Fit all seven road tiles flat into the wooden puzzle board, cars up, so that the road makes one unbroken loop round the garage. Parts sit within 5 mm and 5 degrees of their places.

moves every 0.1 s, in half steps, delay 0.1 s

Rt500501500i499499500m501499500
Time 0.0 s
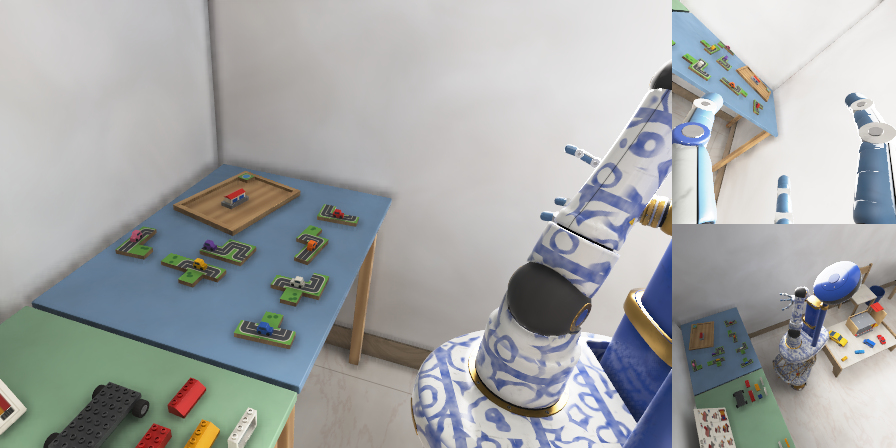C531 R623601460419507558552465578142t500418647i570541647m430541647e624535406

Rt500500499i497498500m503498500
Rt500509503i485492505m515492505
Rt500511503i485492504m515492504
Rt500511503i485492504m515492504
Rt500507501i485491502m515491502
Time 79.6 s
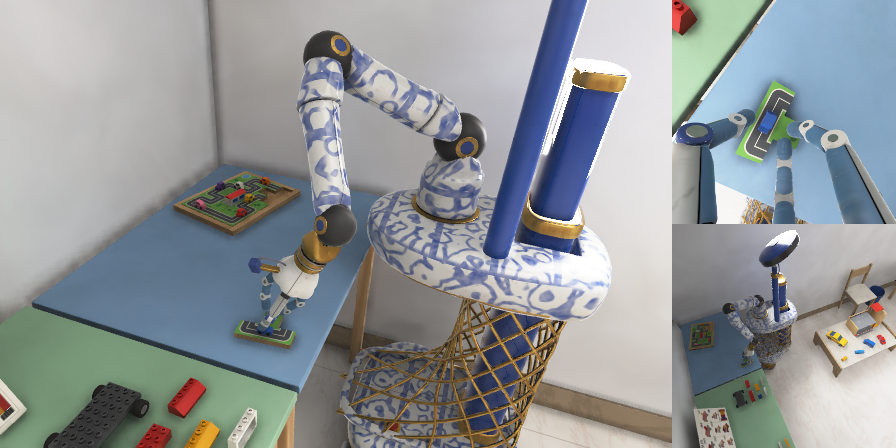C531 R480662429454588511523500597032t500455647i511506647m489507647e501548478

R497506500t500505500i495497500m504497500
R496514498
R497520500t500505500i495497500m504497500
R499522499t500505500i495497500m505497500
R500520500t500505500
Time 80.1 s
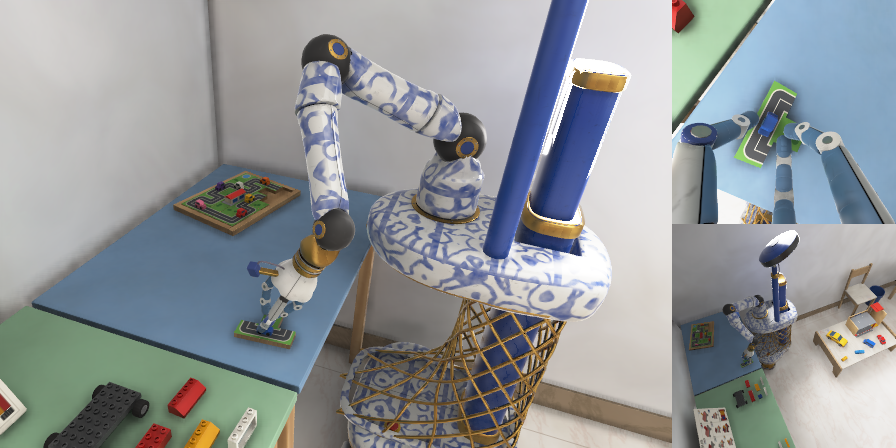C531 R479665429454588511523500597022t500460647i507504647m492504647e500551477

R500516500t500505500i497499499m504498499
R500510497t500505500
R499506493t500505500
R499502493t500505500
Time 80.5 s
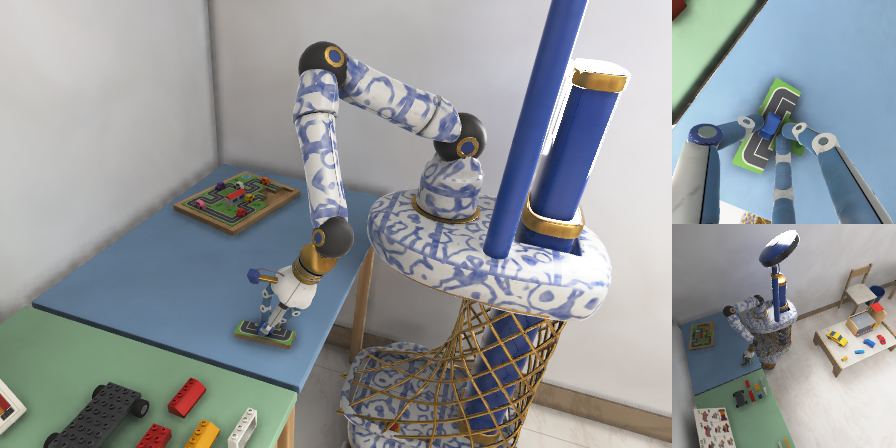C531 R479668428454588511523500597016t500466647i506502648m493503648e499553476

R499500496t500505500
Rt500505500
Rt500505500
Rt500506500
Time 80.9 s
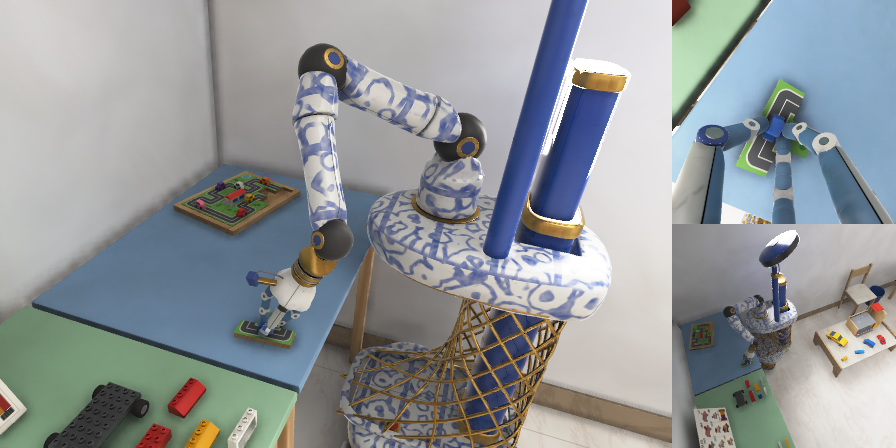C531 R479668427454588511523500597012t500473647i506503648m493503648e499553475

Rt500503498i493497496m507497496
Rt500508497i486493492m513493492
Rt500513494i480489487m519489487
Ri480490486m520490486
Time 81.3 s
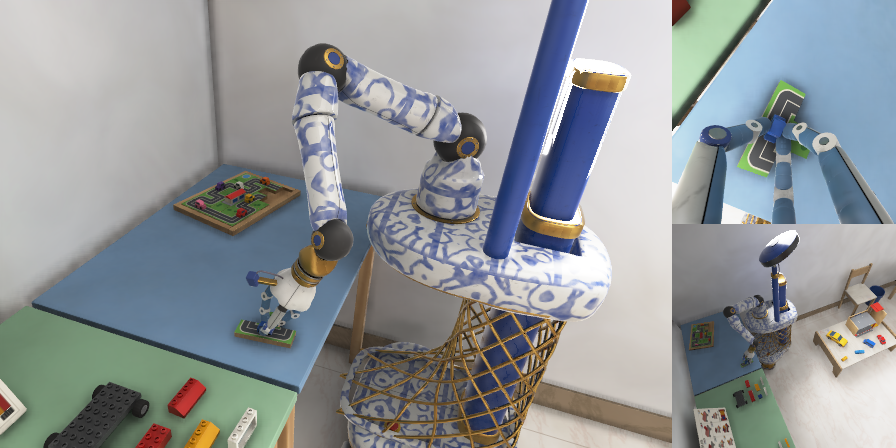C531 R479668427454588511523500597009t500475646i505502647m494502647e499553475

Rt500513494i480490486
R499496499t500514494m520490486
R500482500i479489485
R500466500m521489485
R500446503e515462522
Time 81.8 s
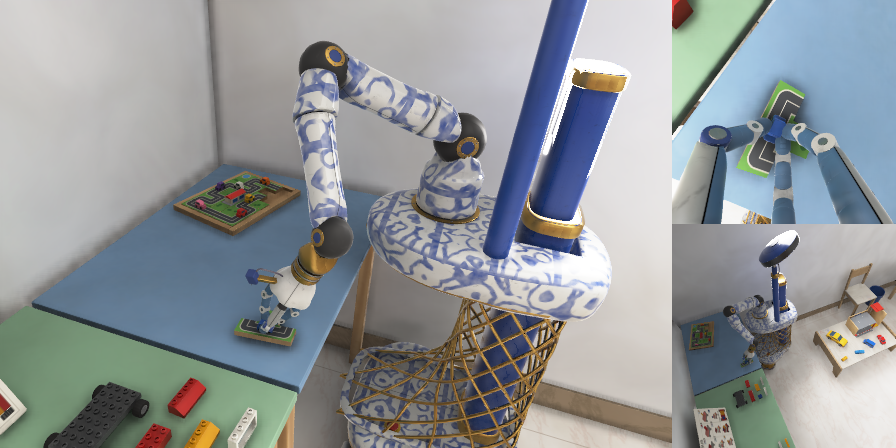C531 R478665427454588511523500597008t500476646i505502647m494502647e500550476

R501436510500498500500
R497438532500492500500
R495452556500486500500
R490474590501478499500
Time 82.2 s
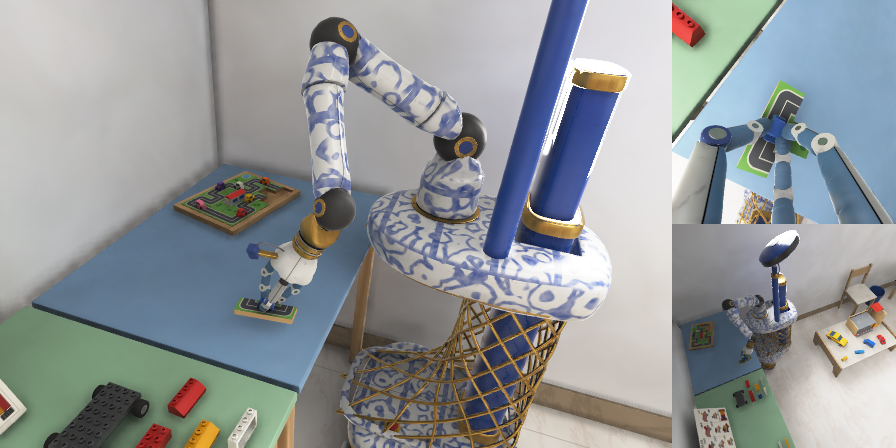C531 R478654432454588509519500598008t500476646i505501647m494502647e504542482

R488490617501472499500e537458605
R486498632500470500500
R487500637500468500500
R487500637500466500500
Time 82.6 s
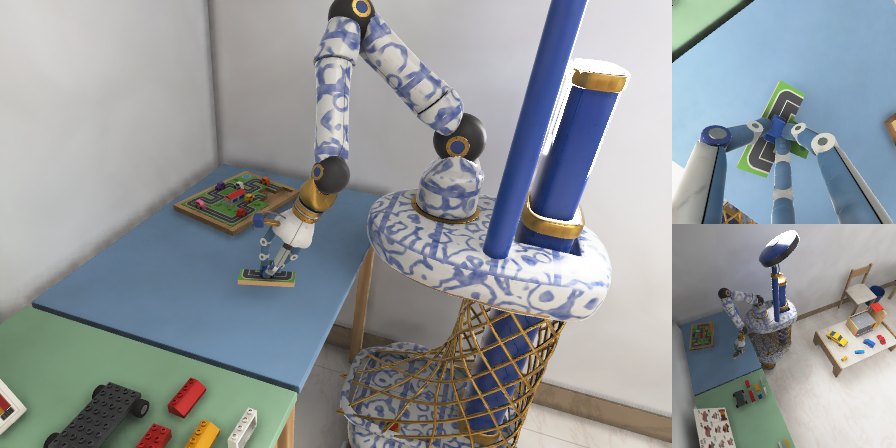C531 R475651459453588498496500600008t500476646i505501647m494502647e515531507

R488500638500468500500e568478603
R487500640500468500500e571484595
R487500640500468500500e572488581
R486500638500468500500e565494565
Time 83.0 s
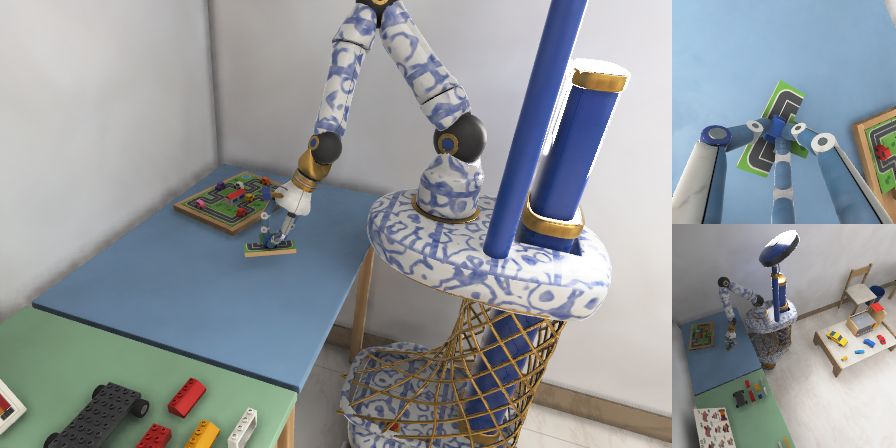C531 R473652488455588487472500596008t500476646i505501647m494502647e530527527

R486500638501468501500
R486500638501468501500
R487500637500468500500
R484498637500468500500
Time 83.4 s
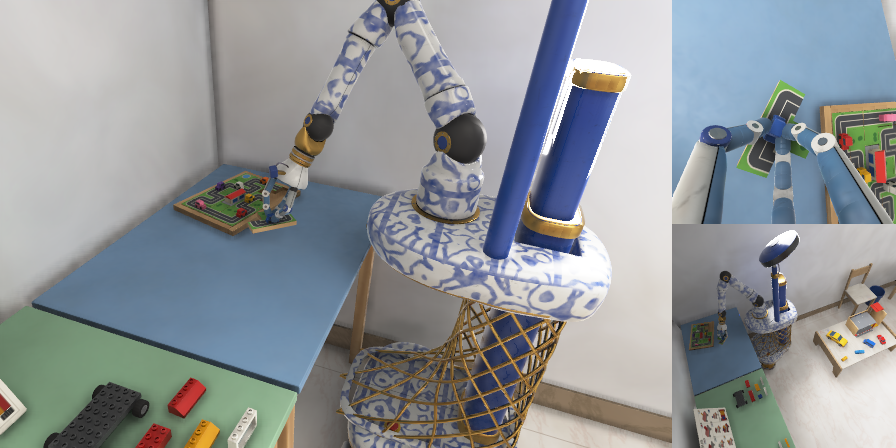C531 R470652516459588477450500587008t500476646i505501647m494502647e540528538

R486498638500468500500
R487500637500468500500
R487502634500468500500
R487500634503468500500
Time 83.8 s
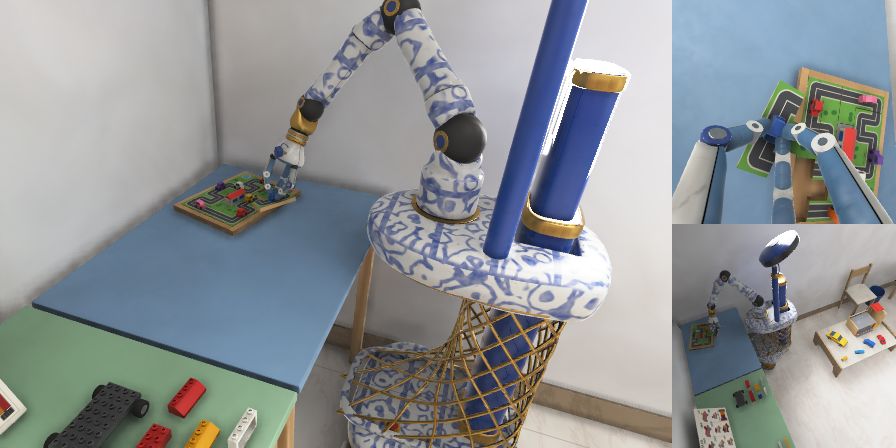C531 R468652545466588467431500572008t500476646i505501647m494502647e541536548

R486502630503468500500
R487508613501472501500
R489516592500478500500
R493526558501488501500
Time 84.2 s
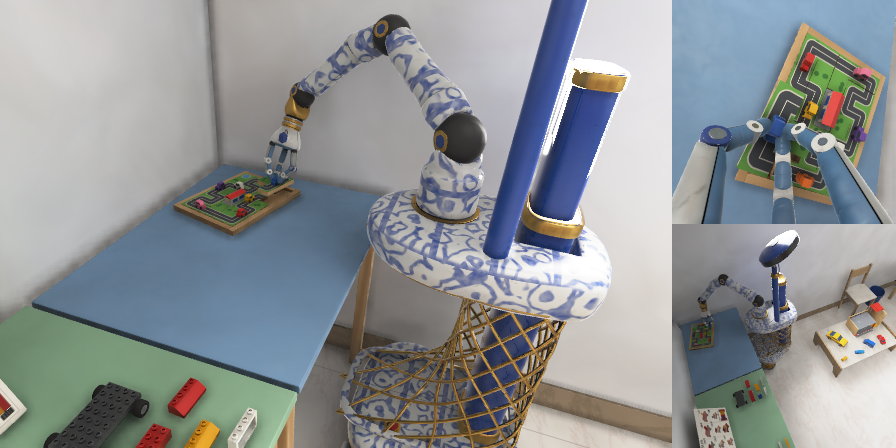C531 R466653569473588461417500556008t500476646i505501647m494502647e538551556

R496530528501494501500
R498526510
R497518503
R497510500
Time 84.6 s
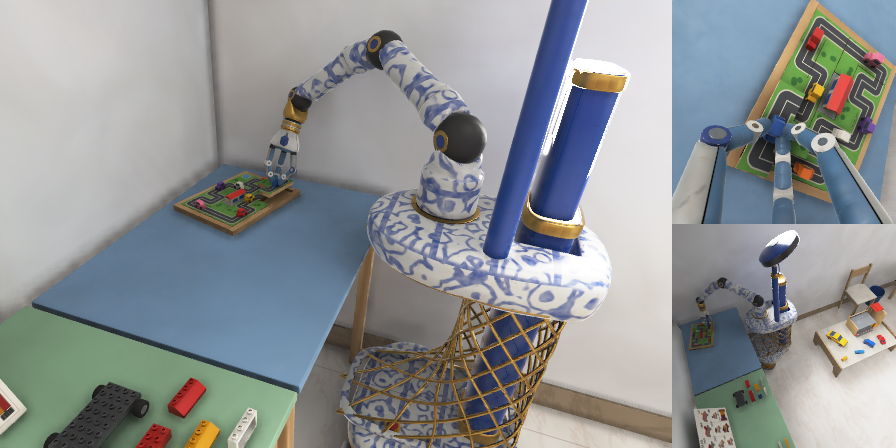C531 R466659573474588461416499554008t500476646i505501647m494502647e536557559

hold
hold
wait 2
R501502499
R503504500501502501500
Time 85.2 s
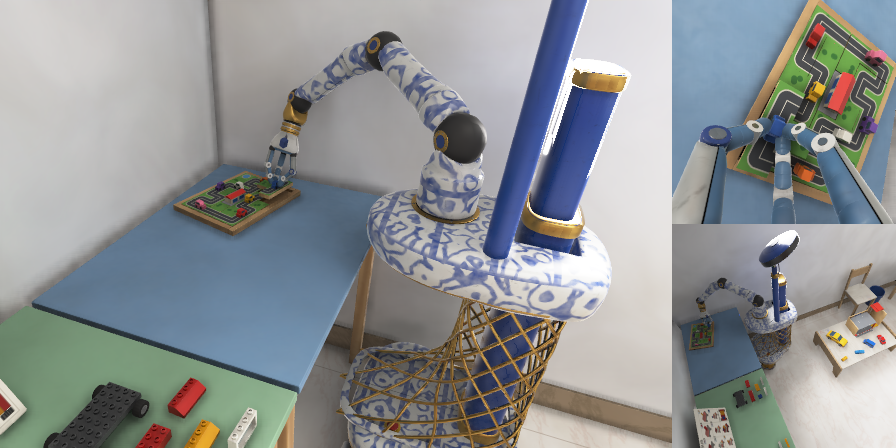C531 R465659573474588461416499554008t500476646i505501647m494502647e536558559

R503508500
R503508500
R503510500
R501510501
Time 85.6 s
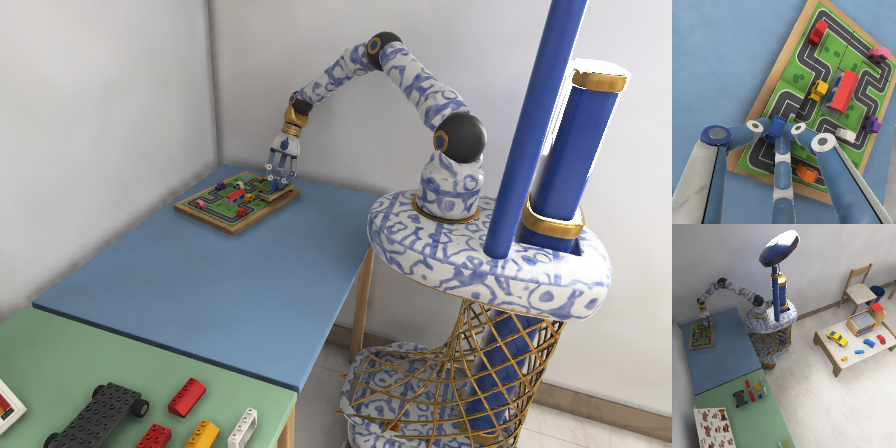C531 R466661573473588462416498555008t500476646i505501647m494502647e537558559

R500510500
R500510500
R500508500
R497506500
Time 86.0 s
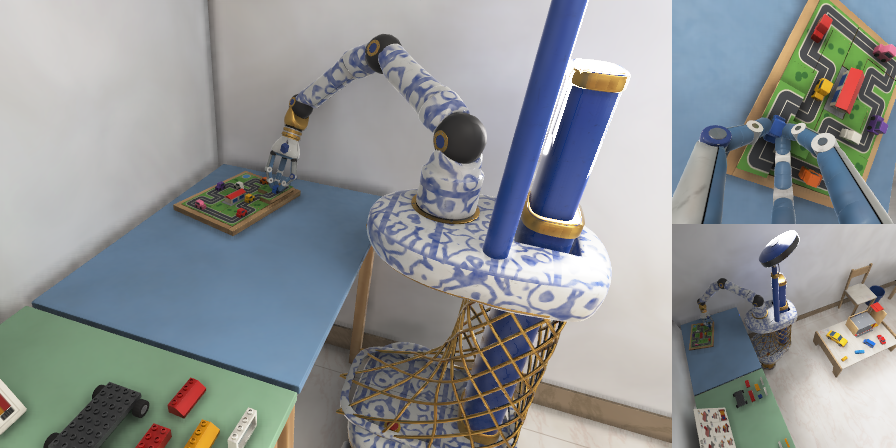C531 R466663573473588462416498555008t500476646i505501647m494502647e537559560

R497506500
R497506500
R500506500
R501508501
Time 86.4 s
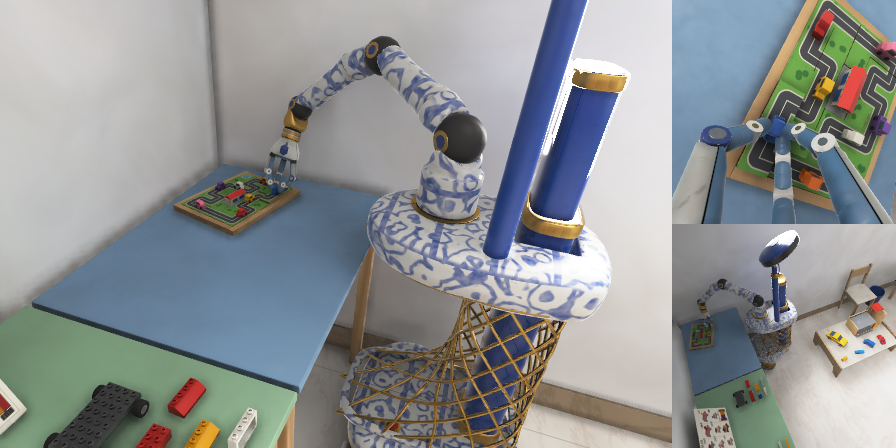C531 R465665573473588462416498555008t500476646i505501647m494502647e536561560

R503508503
R501506501
hold
hold
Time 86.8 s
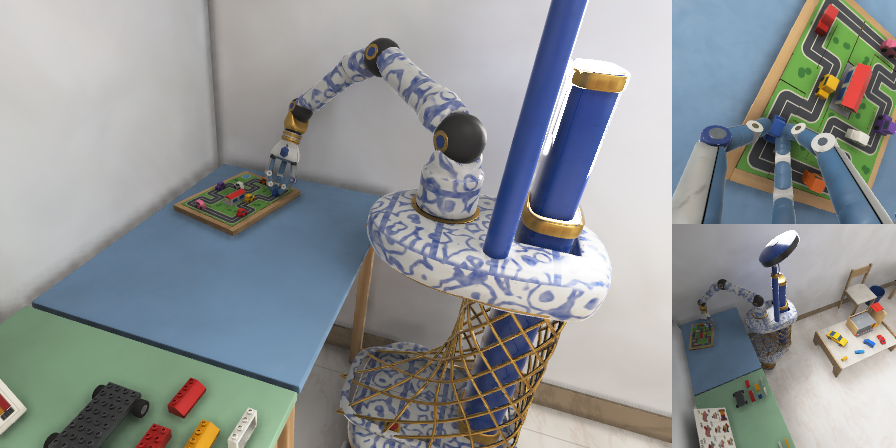C531 R466666573473588462416498555008t500476646i505501647m494502647e536562560

R500500500t500506497i486493490m514493490
Rt500492499i503503500m497504500
Rt500493499
Rt500493499i503504500m497504500
Rt500493501i504503500m496503500
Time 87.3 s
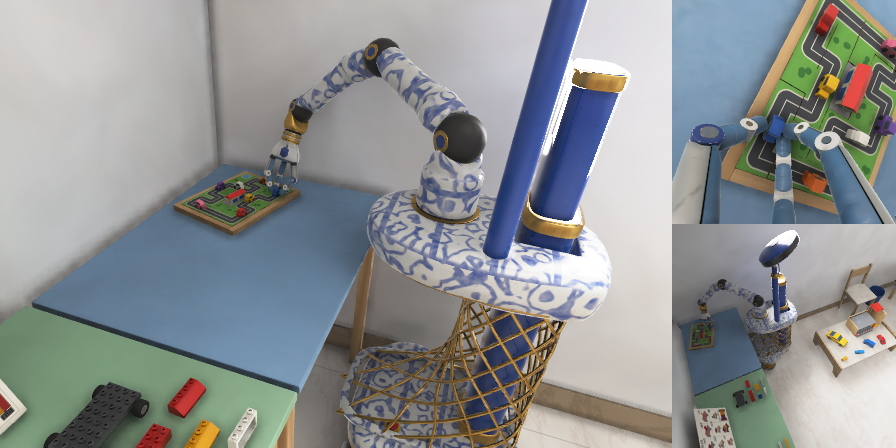C531 R466666573473588462416498555017t500469645i508504647m492504647e536562560

Rt500496501i504503500
Ri503502500
Rt500500501
hold
hold
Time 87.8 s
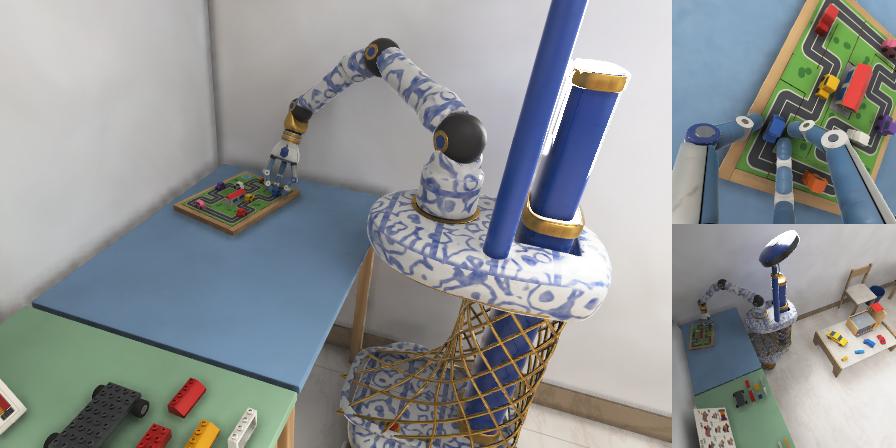C531 R466666573473588462416498555026t500464647i512507647m489507647e536562560

hold
R500482500t500508500i512507500m488507500
R500462500t500503500i517510500m483510500
R501436499t500495500i520511500m480511500
R501418499501500501500t500490500i515509500m485509500
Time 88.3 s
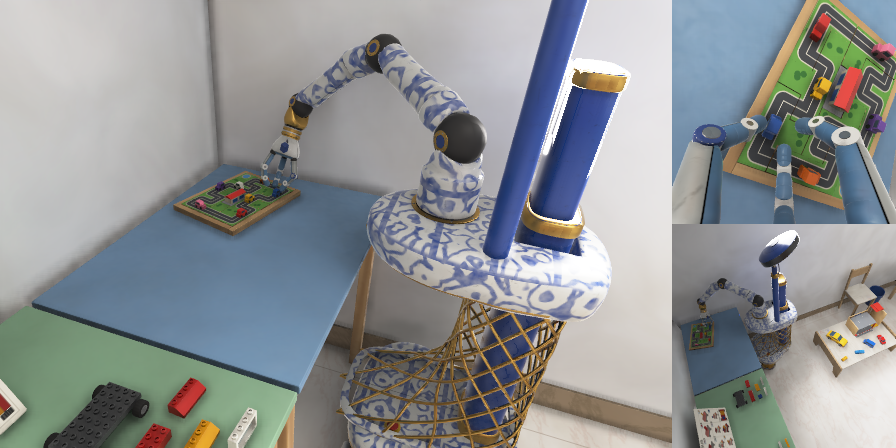C531 R466659573473588462416498555047t500467647i526515647m474515647e537557559

R504408496504500502500i509505500m491505500
R512410489510502502500
R528426474525504504500
R544446462541506506500
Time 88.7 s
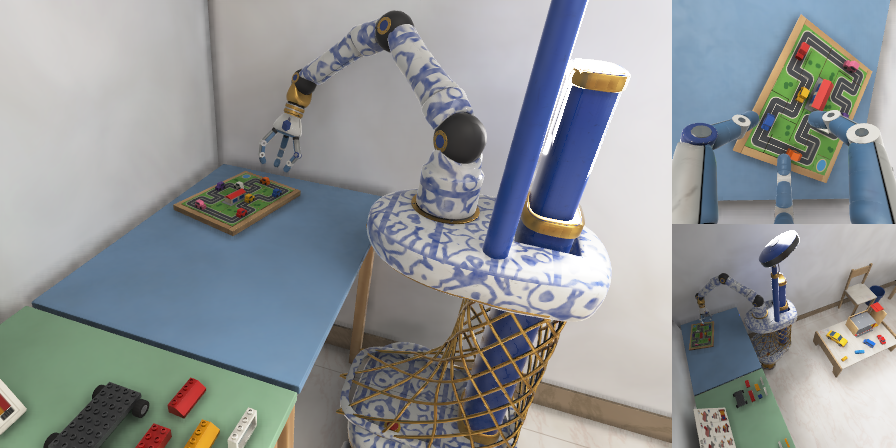C531 R468642571470591471418490556065t500459647i535520647m465520647e543539551

R553470457546508506500
R548488461544508506500
R532498473530506503500
R515500486514502501500
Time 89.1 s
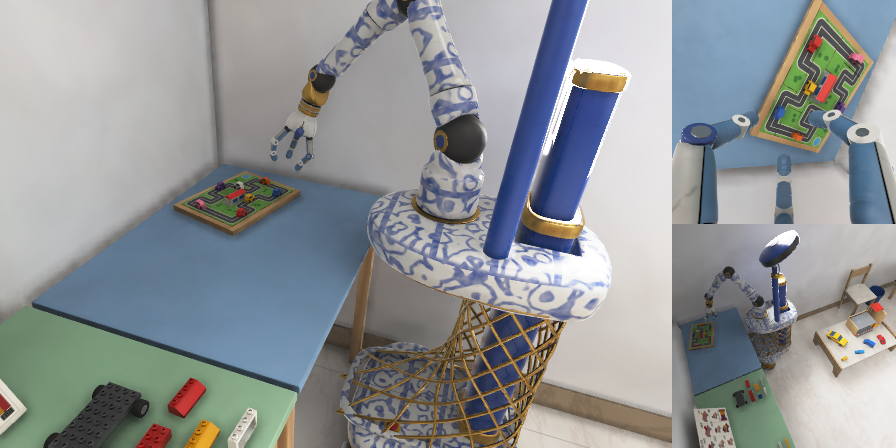C531 R478638564465594501422470554065t500459647i535520647m465520647e549521535

hold
hold
R500500500
hold
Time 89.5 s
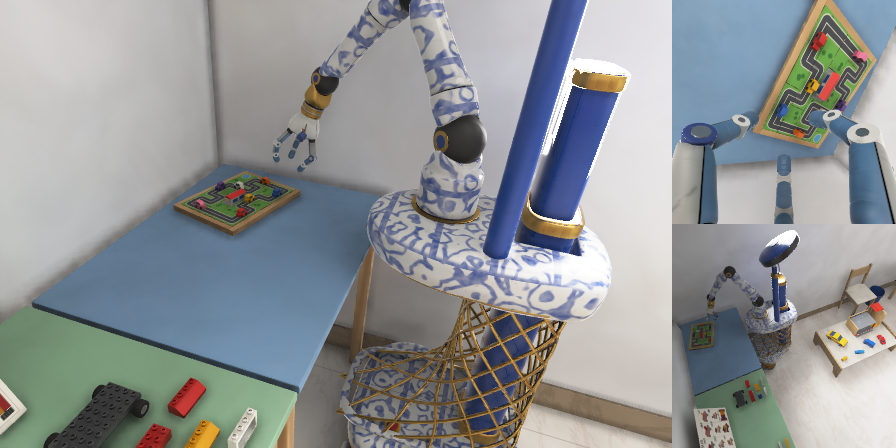C531 R478638563465594502421469554065t500459647i535520647m465520647e548520534

hold
hold
hold
hold
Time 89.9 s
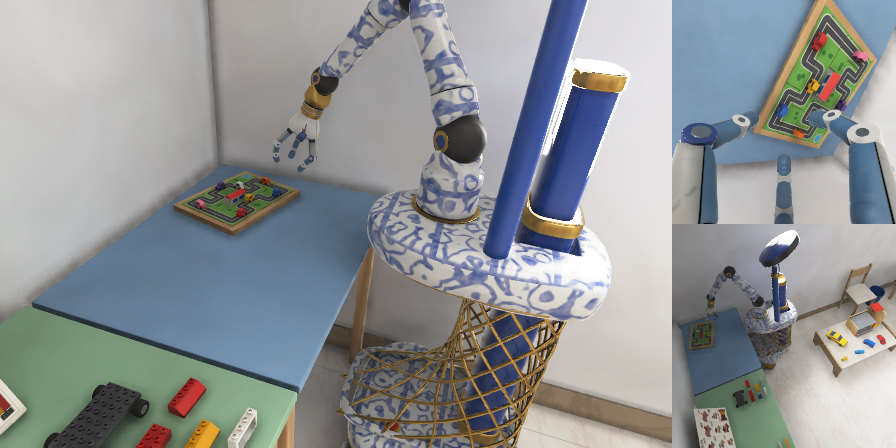C531 R478638564465594502421469554065t500459647i535520647m465520647e548520534

hold
hold
hold
hold
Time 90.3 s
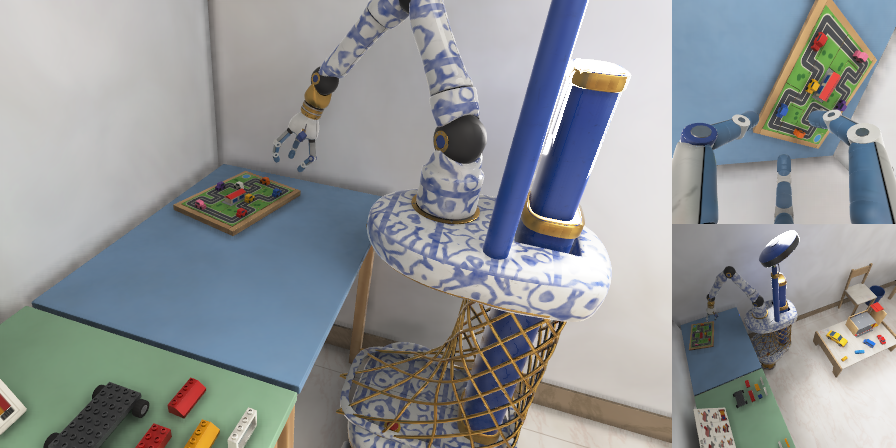C531 R478638564465594502421469554065t500459647i535520647m465520647e548520534

done
